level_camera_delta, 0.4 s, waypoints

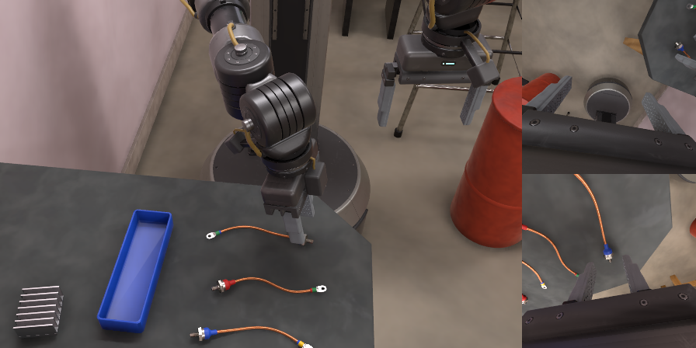R 64 643 507, 20 98 -7, 33 0 94, 42. L 237 515 600, 0 100 0, -100 0 -3, 110. Camera 692, 0 73 69, 100 -1 0

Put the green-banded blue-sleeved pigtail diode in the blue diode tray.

R507533498 L500501500
